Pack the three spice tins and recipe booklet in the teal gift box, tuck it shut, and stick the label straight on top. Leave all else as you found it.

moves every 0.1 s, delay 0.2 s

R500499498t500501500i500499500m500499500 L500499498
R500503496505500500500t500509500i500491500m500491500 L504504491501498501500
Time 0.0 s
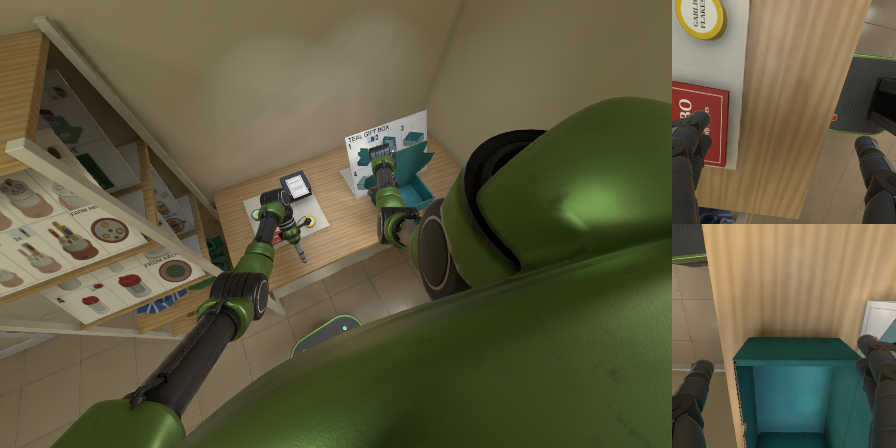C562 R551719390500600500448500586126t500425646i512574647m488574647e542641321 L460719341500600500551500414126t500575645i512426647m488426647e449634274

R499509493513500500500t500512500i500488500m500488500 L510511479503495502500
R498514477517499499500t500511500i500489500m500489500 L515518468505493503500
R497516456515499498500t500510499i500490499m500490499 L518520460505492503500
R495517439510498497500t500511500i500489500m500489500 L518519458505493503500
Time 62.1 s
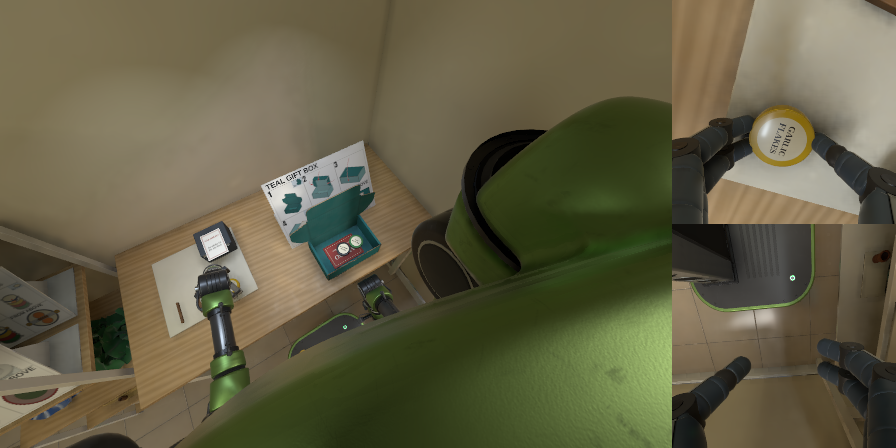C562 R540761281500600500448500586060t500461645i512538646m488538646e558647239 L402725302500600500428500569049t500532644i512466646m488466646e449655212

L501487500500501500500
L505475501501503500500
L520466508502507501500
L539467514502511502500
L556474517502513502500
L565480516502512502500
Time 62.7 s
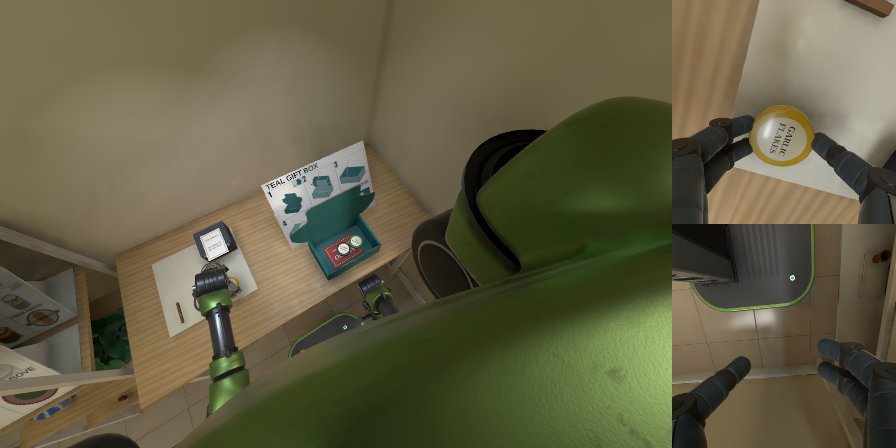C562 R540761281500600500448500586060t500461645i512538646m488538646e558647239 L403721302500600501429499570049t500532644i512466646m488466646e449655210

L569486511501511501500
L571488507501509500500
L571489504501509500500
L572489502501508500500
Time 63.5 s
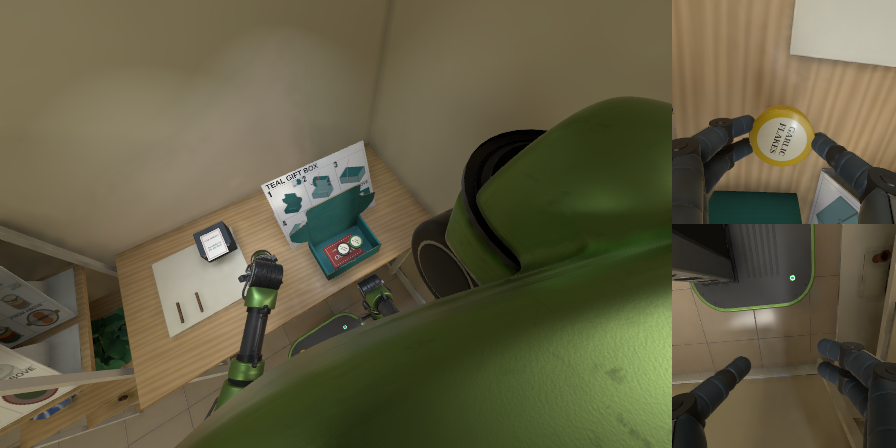C562 R540761281500600500448500586060t500461645i512538646m488538646e558647239 L446708309496600505448494585049t500532644i512466646m488466646e446655207

L570488513499508499500
L568488519499508499500
L564488529498508499500
L559491537498509499500
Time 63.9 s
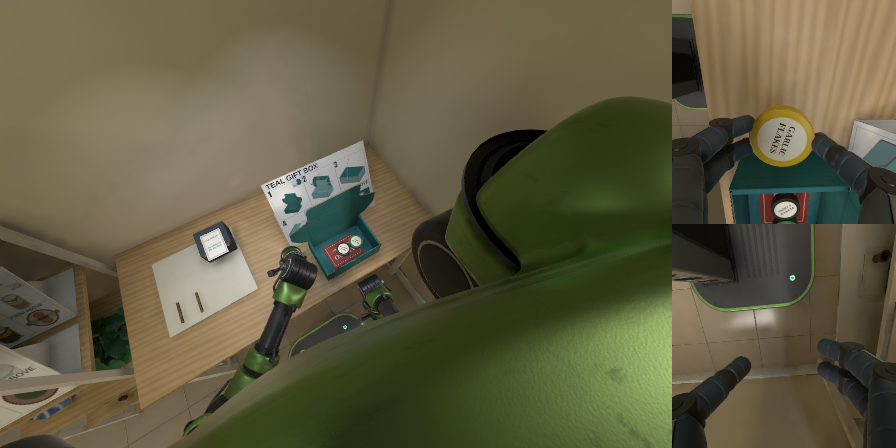C562 R540761281500600500448500586060t500461645i512538646m488538646e558647239 L470705312497600505456494590049t500532644i512466646m488466646e446655214

L549496545497511498500
L538501547497511497500
L523503536497508497500
hold
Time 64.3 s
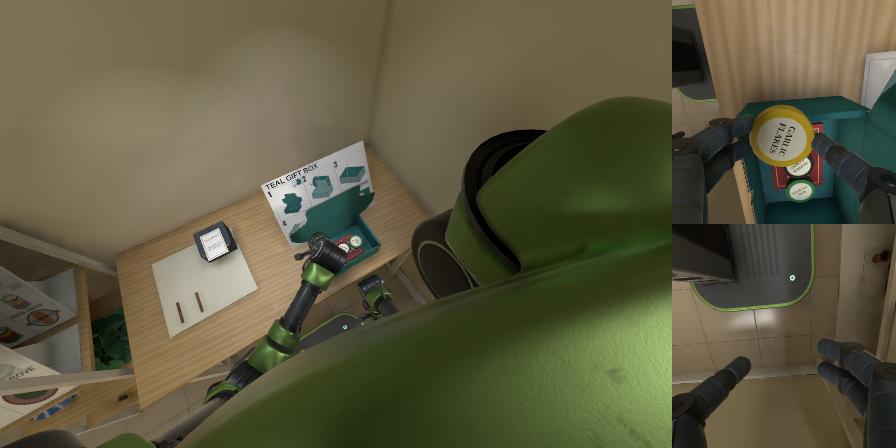C562 R540761281500600500448500586060t500461645i512538646m488538646e558647239 L490702323497600503465497594049t500532644i512466646m488466646e455654230

L503500506500502499500
hold
hold
hold
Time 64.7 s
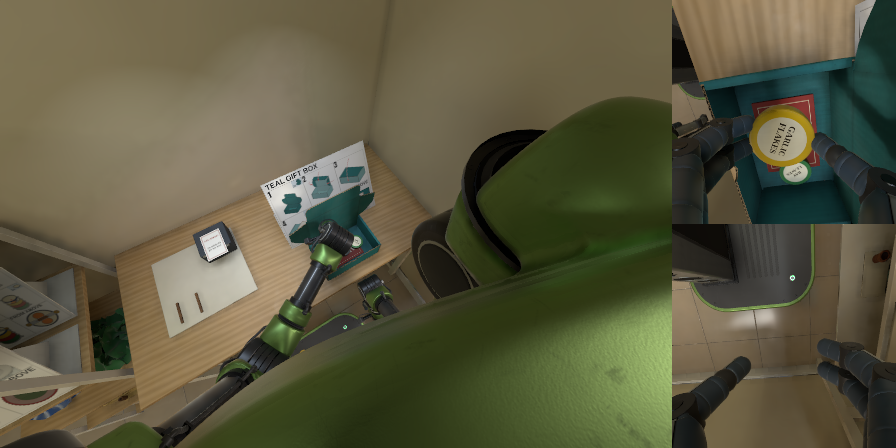C562 R540761280500600500448500586060t500461645i512538646m488538646e558647238 L496703332500600500472500596049t500532644i512466646m488466646e459651239

hold
L499516500
L499533500
L499548499
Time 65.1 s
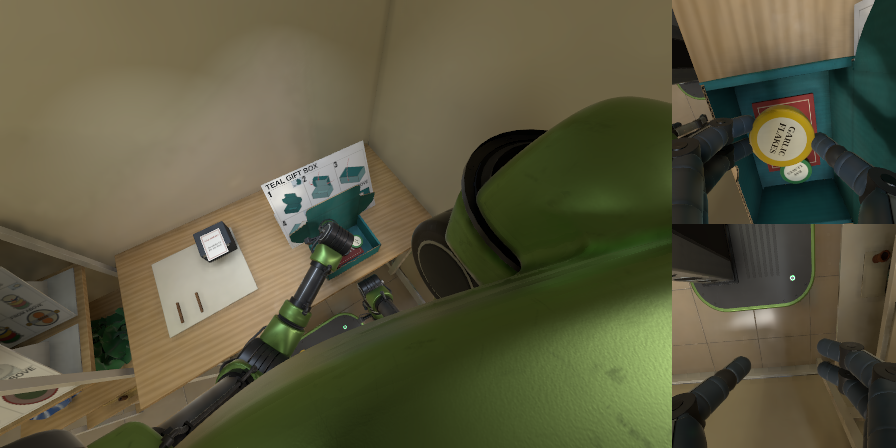C562 R540761281500600500448500586060t500461645i512538646m488538646e558647239 L496703332500600500473500596049t500532644i512466646m488466646e459651239

L499551499
L499545499
L499535499
L500521499
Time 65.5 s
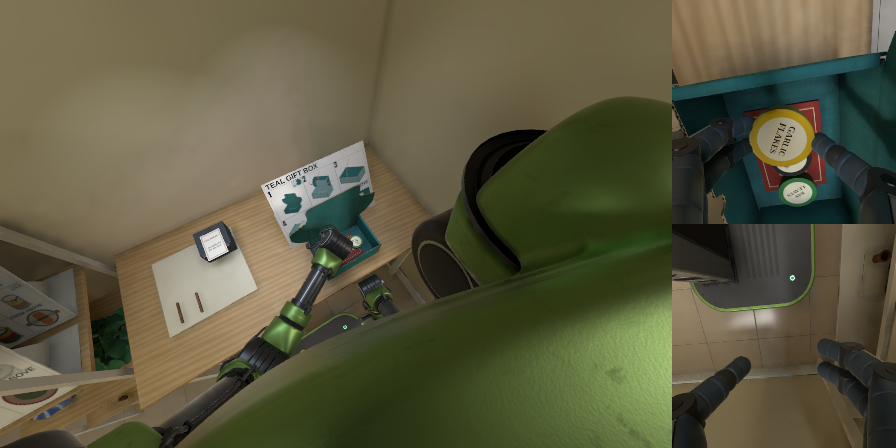C562 R540761281500600500448500586060t500461645i512538646m488538646e558647238 L496716332500600500472500596049t500532644i512466646m488466646e460651240

hold
hold
hold
hold
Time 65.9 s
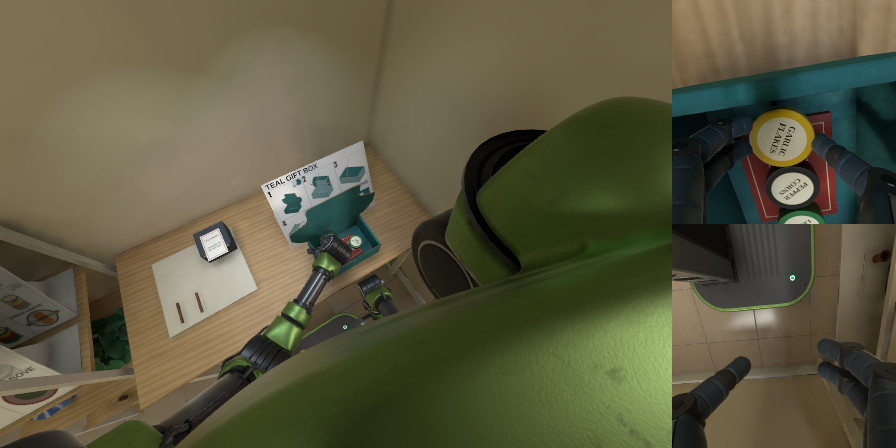C562 R540761280500600500448500586060t500461645i512538646m488538646e558647238 L495725332500600500472500596049t500532644i512466646m488466646e460651241

Lt500489498i500510498m500510498
L499498500t500501500i500501500m500501500
L499496499t500501500i500498500m500498500
L499493499t500502500i500497500m500497500
L500483499t500503500i500496500m500496500
L500471499t500507500i500494500m500494500
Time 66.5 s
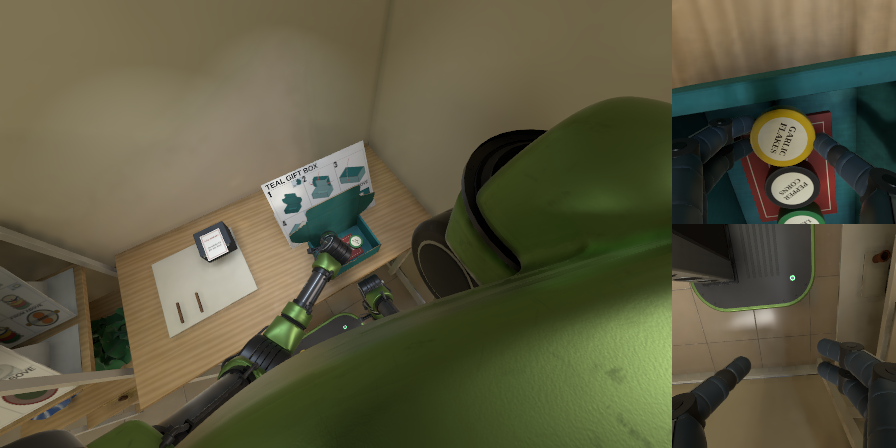C562 R540761280500600500448500586060t500461645i512538646m488538646e558647238 L495725332500600500473500596052t500535645i512465646m488465646e460651241

L500457499i500496500m500495500
L499450495501499500500m500497500
L494453481503494498500t500502501
L487462464505488495500
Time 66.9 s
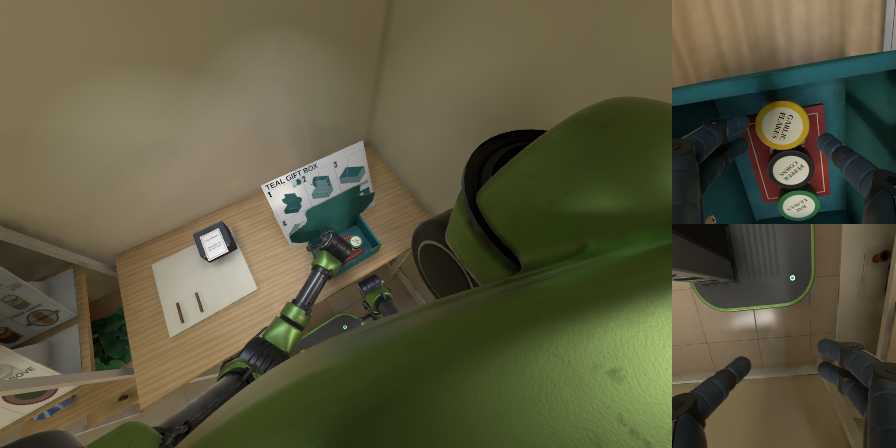C562 R540761280500600500448500586060t500461645i512538646m488538646e558647238 L496719332500600501472500596061t500539645i512461646m488461646e460651239

L475473453505483493500
L462480451505481491500
L449485461504480490500
L439489474503480490500
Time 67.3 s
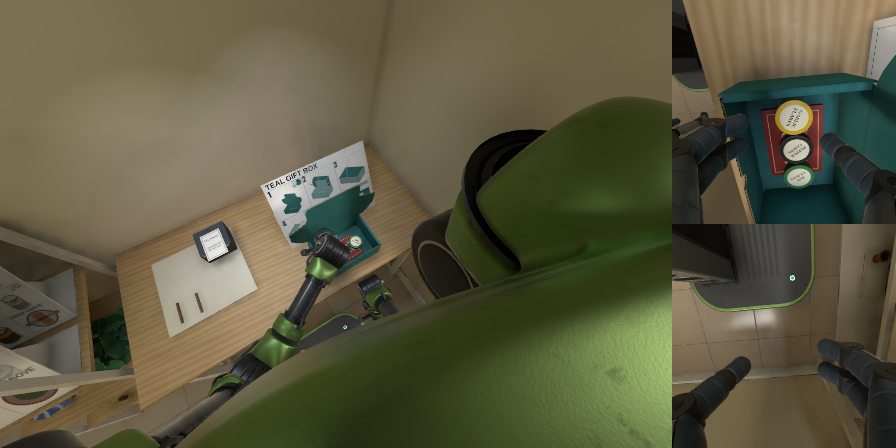C562 R539761280500600500448500586060t500461645i512538646m488538646e558647238 L492703324504600505463497593066t500542646i512460646m488459646e454654229

L434491488502481490500
L432493499501482490500
L432494506500483490500
L432494511500484490500
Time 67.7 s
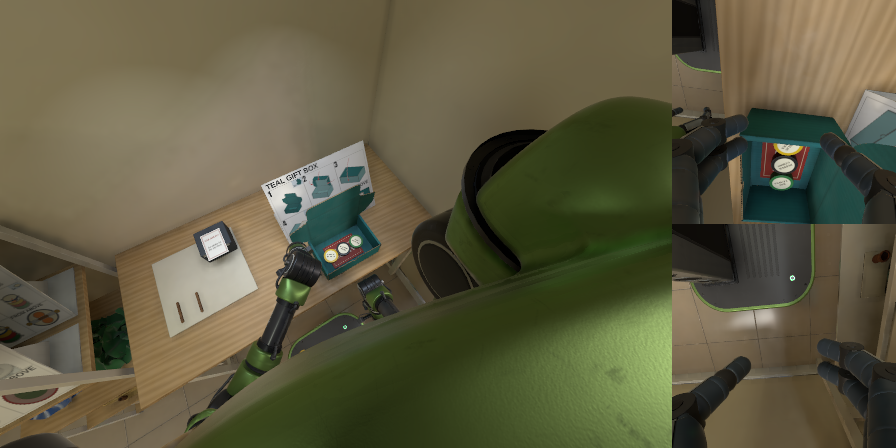C562 R540761281500600500448500586060t500461645i512538646m488538646e558647239 L477699314513599511445498583066t500542646i512460646m488459646e446655214

L432495513500485490500
L431494514500484491500
L431494513500484491500
L431494513499484490500
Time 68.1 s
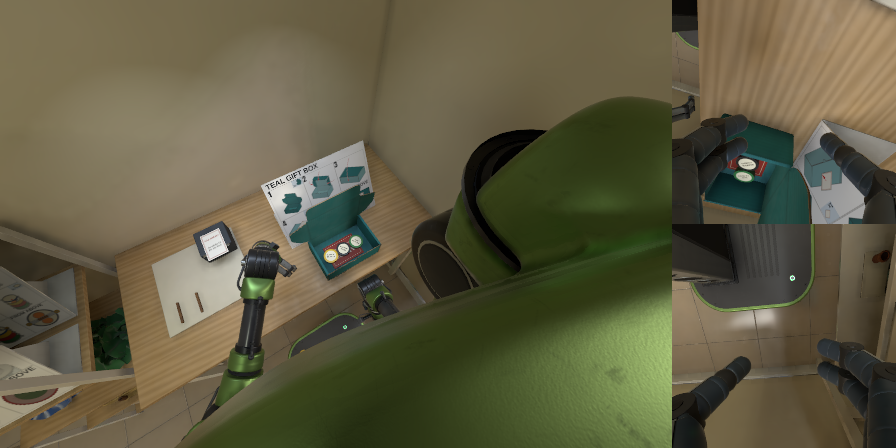C562 R540761281500600500448500586060t500461645i512538646m488538646e558647239 L452697317524596515429507570066t500542646i512460646m488459646e447655211

L432494510499483490500
L432493509498483489500
L431493505498482489500
L431492502498481489500
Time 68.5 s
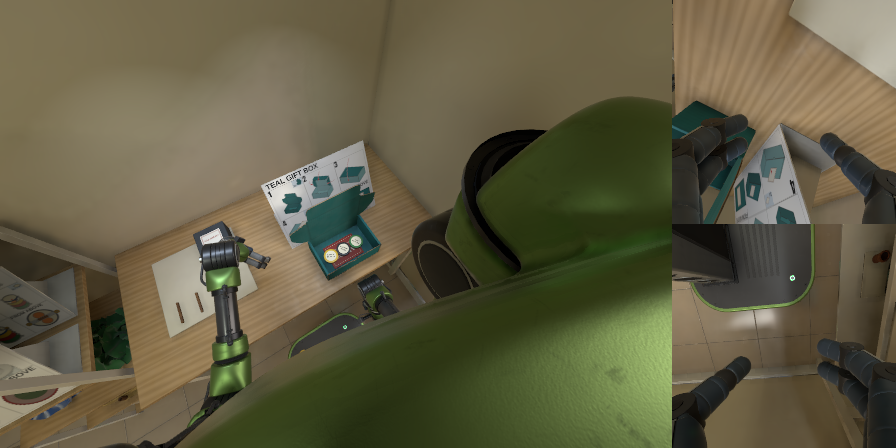C562 R540761281500600500448500586060t500461645i512538646m488538646e558647239 L430695321532593519419517556066t500542646i512460646m488459646e446655218

L433492498498480489500
L436492495497480488500
L440492493497480488500
L444492491496480488500
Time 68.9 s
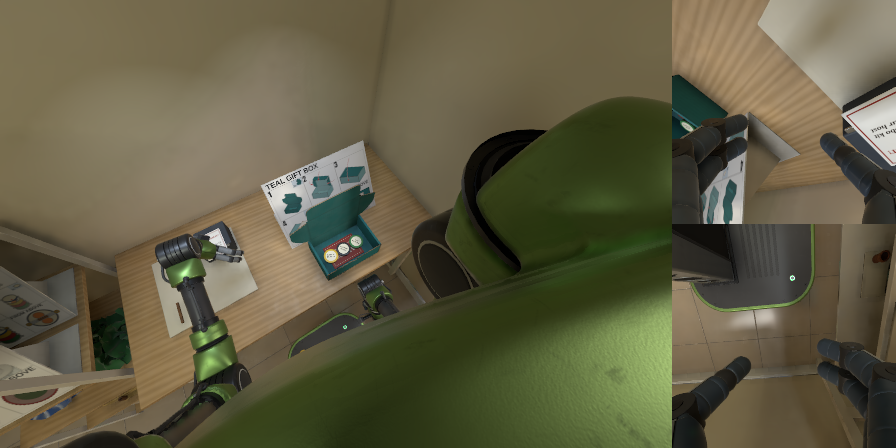C562 R540761281500600500448500586060t500461645i512538646m488538646e558647238 L408692323540588525412529537066t500542646i512460646m488459646e441654228

L449492491496480488500
L454493491496481489500
L469495493497487492500
L484497496
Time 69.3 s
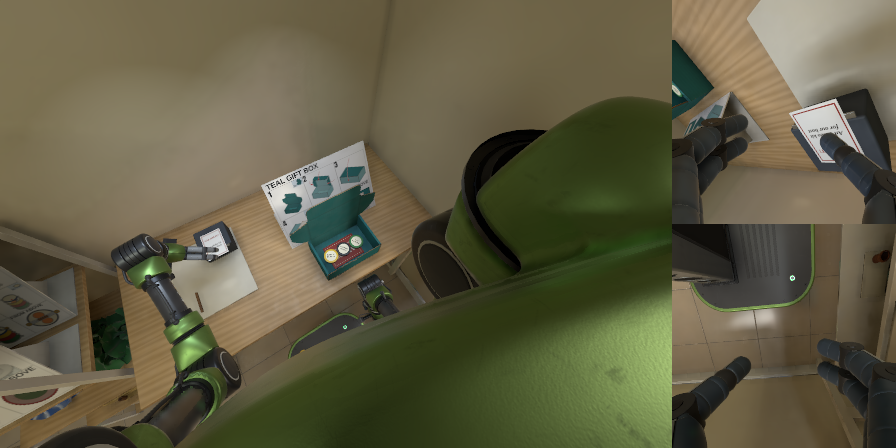C562 R540761281500600500448500586060t500461645i512538646m488538646e558647239 L391690321545584531411542518066t500542646i512460646m488459646e432652235

L496498498
L500498499500499500500
hold
hold
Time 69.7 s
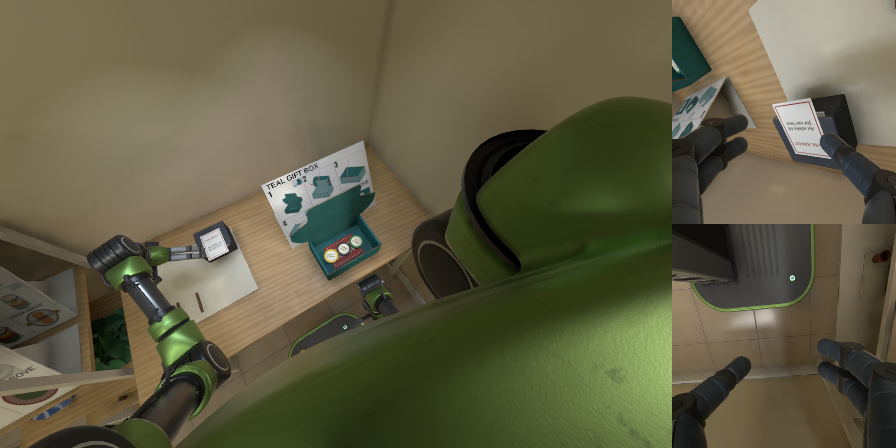C562 R540761281500600500448500586060t500461645i512538646m488538646e559647238 L381689319548580535414550504066t500542646i512460646m488459646e427650237

R500497500 L500497499
R500491500e500491500 L500491499e500491500
R500482499e500482500 L501481499e500482500
R501473499e500474499 L501472499e500474500
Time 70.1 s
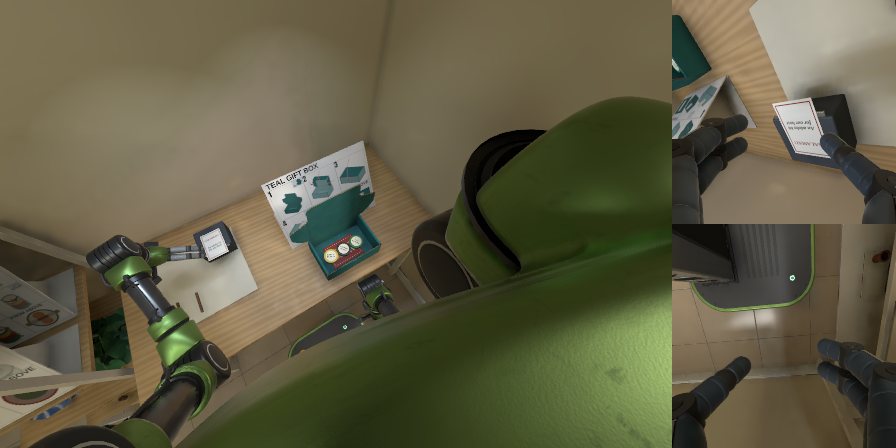C562 R540761281500600500448500586060t500461645i512538646m488538646e558647239 L381689319548580535414550503066t500542646i512460646m488459646e427650237

R501469499e501471498 L501468499e500472501
R501468499e501471498 L501468499e499472501
R501473499e500473500 L501472500e500472500
R500481500e498477504 L501481500e501476500
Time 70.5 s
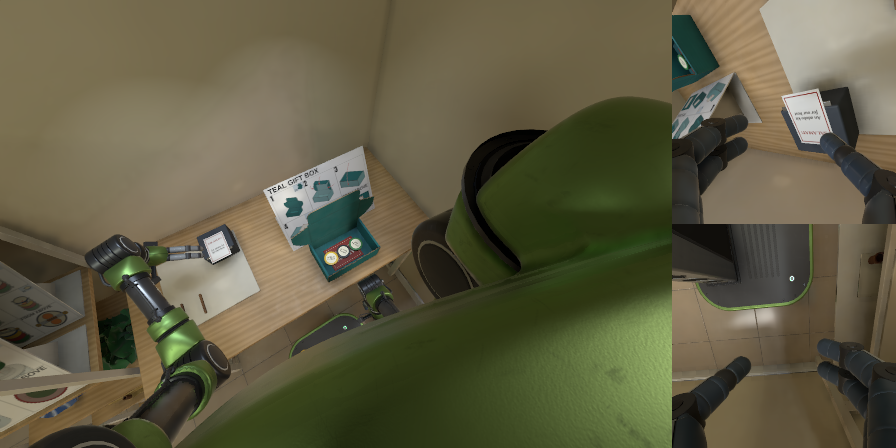C562 R540760281500600500448500586060t500461645i512538646m488538646e559648238 L381688319548581535413550503066t500542646i512460646m488459646e427651237

hold
hold
hold
R501499499
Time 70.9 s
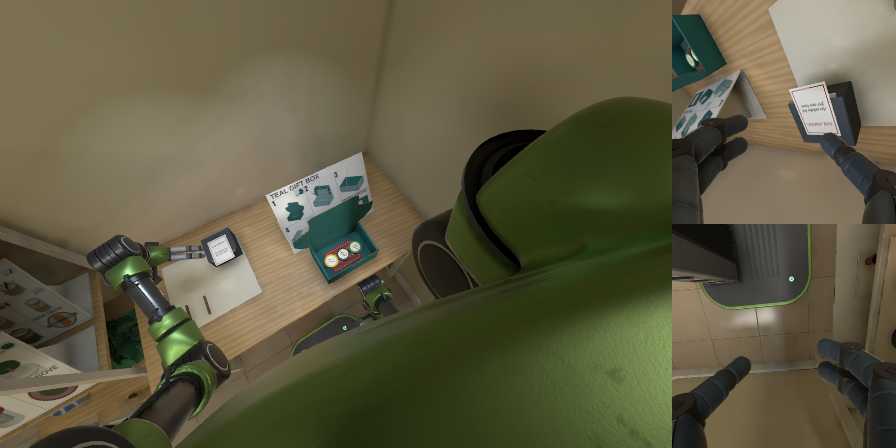C562 R540761281500600500448500586060t500461645i512538646m488538646e558647239 L381689320548581535413550503066t500542646i512460646m488459646e427650237

hold
hold
hold
B497495500
B492485500
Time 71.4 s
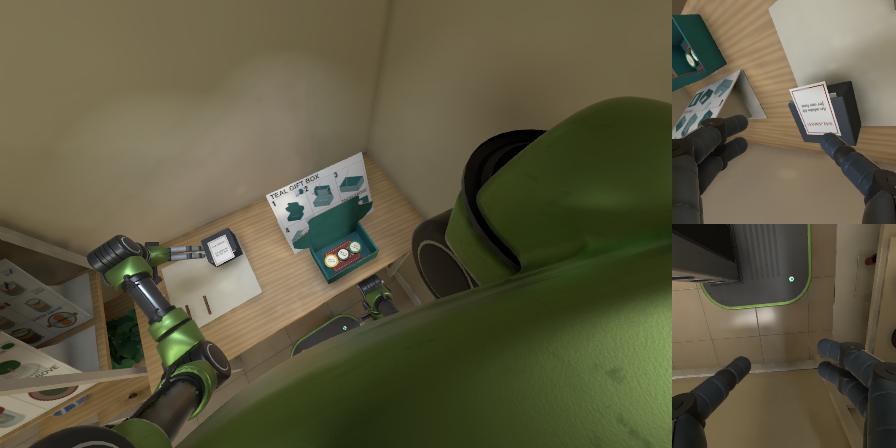C562 R540762281500600500448500586060t500461645i512538646m488538646e558647239 L381689319548581535413550503066t500542646i512460646m488459646e427650237

L502498499 B485473500
B479464500
B474455500
B471448500
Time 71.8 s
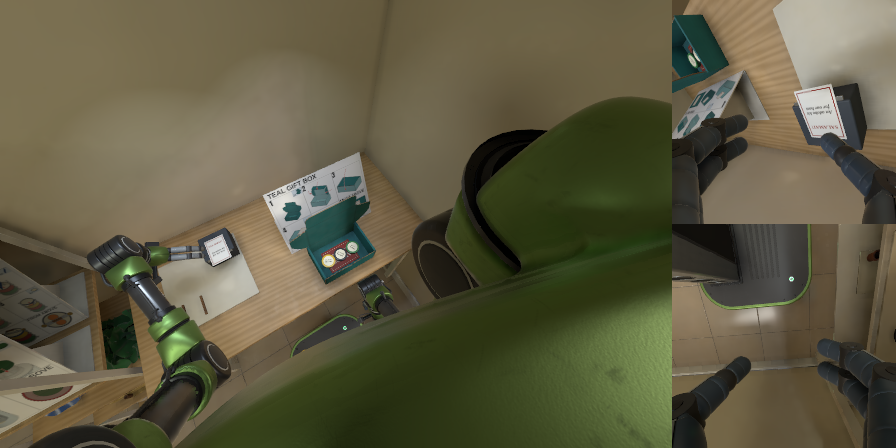C562 R542761281501600500448500586060t500461645i512538646m488538646e563647239 L382690320548580535414551503066t500542646i512460646m488459646e432650237

B469444500
B467442500
B467442501
B469444501
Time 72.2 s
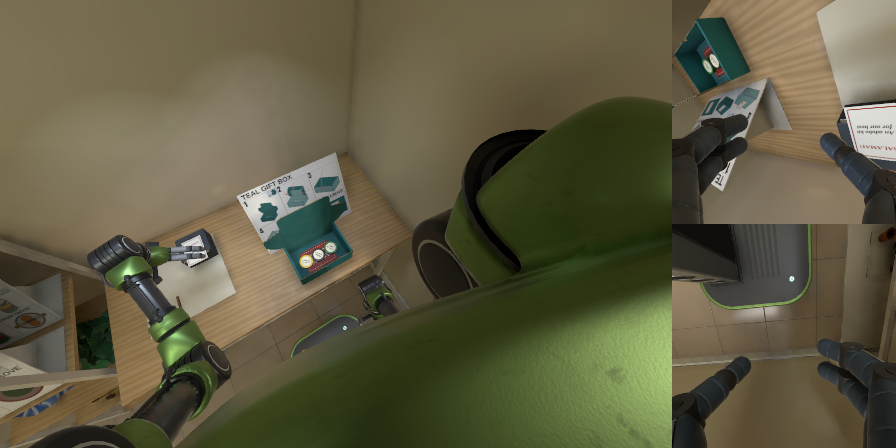C562 R540762281500600500448500586060t500461645i512538646m488538646e562647239 L381689319548581535413550503066t500542646i512460646m488459646e431650237

B471448500
B474454500
B478462500
B484472500
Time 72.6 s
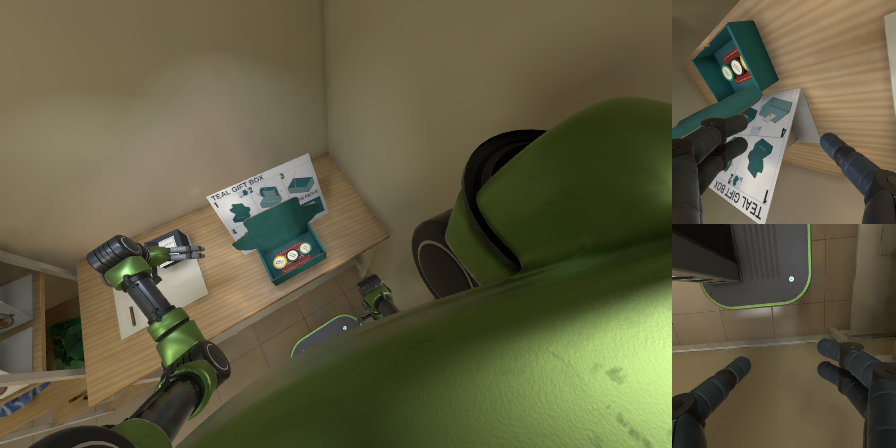C562 R539762281500600500448500586060t500461645i512538646m488538646e561647239 L380689319548581535413550503066t500542646i512460646m488459646e429650237

B490482500
hold
hold
L497501500
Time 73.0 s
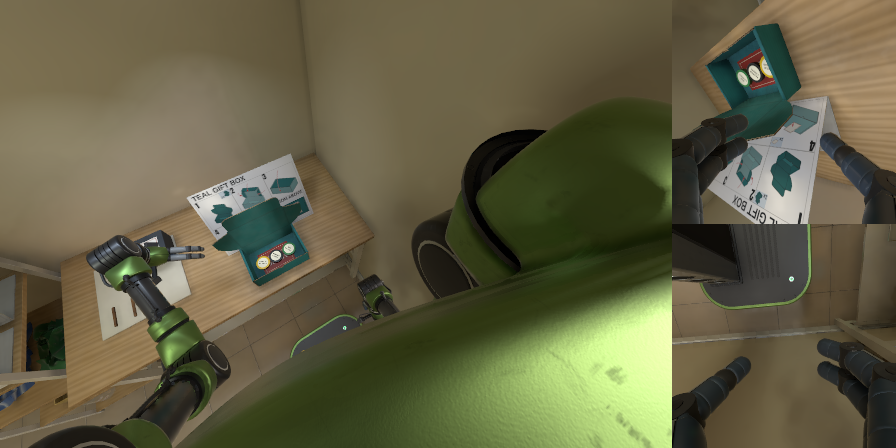C562 R538762281500600500448500586060t500461645i512538646m488538646e557647239 L379688319547581535413550503066t500542646i512460646m488459646e425650237

hold
hold
hold
hold
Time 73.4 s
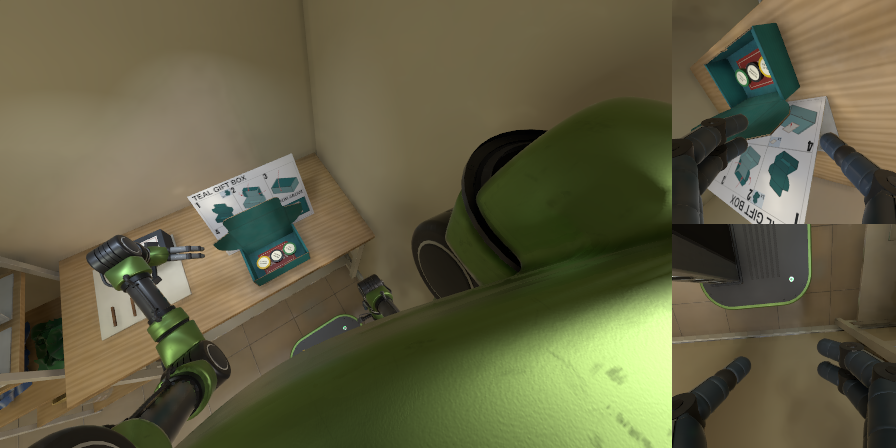C562 R541761281501600500448500586060t500461645i512538646m488538646e560647239 L381689319548580535414550503066t500542646i512460646m488459646e428650237

hold
hold
hold
hold
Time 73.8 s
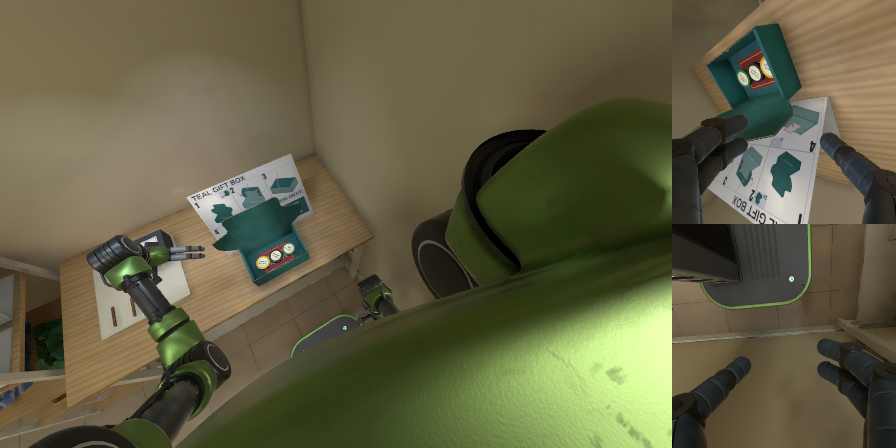C562 R540762281500600500448500586060t500461645i512538646m488538646e558647239 L380689319548581535413550503066t500542646i512460646m488459646e427650237

hold
hold
R493491510502493503500 L505497502500497499500
R484481521504487506500 L508495506501494497500t500495499i500504500m500504500
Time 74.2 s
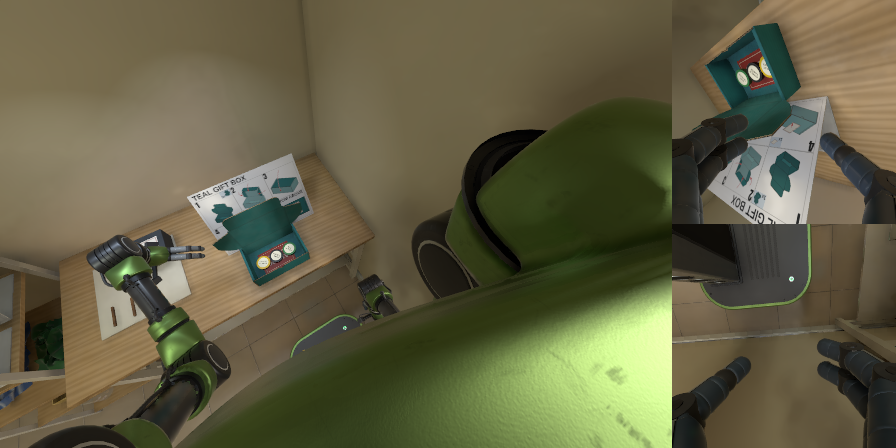C562 R540761281500600500448500586060t500461645i512538646m488538646e559647239 L381689319548580535414550503066t500542646i512460646m488459646e427650237

R476473532506482508500 L510494509501492496500t500497500i500502500m500503500
R473469536507480509500 L511493510501491496500t500494499i500505500m500505500
R472468538507479509500 L511492510501491496500t500500501i500501500m500501500
R471466539507479509500 L511491510501491496500t500501500
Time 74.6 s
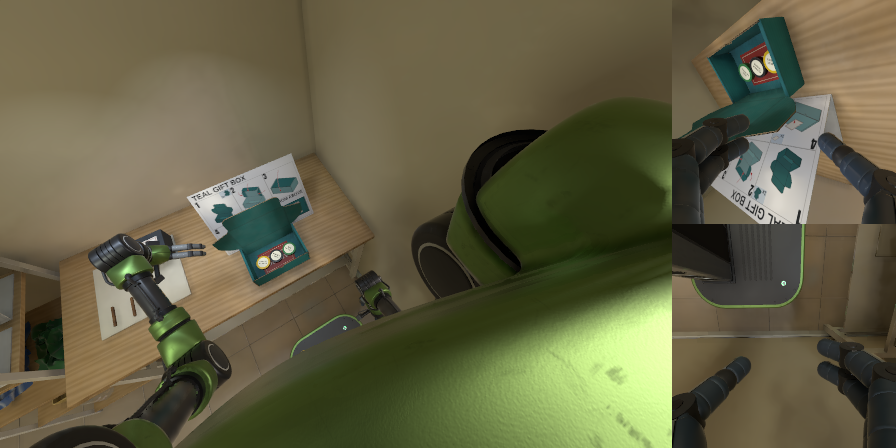C562 R536757286495600503439494579060t500461645i512538646m488538646e561647239 L382688321548579538415552499061t500539645i512461646m488461646e428650237

R470465541507479509500 L511490509501491496500i500499500m500499500
R469464542507479509500 L511491509501491496500
R469463543507480509500 L511493509501491496500
R469463543507480509500 L510496510501491496500
